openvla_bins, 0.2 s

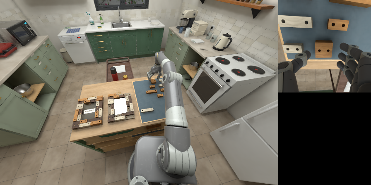R 172 -168 1086, -8 61 79, -97 12 -19, 79, tips 0 -52 176, 30 50 178, 0 50 178, -30 50 178. Base. Camera 815, 0 -63 -78

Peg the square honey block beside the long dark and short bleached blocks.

128 128 128 128 128 128 134 128 128 128 128 128 128 128 128 128 128 128 128 128 128 128
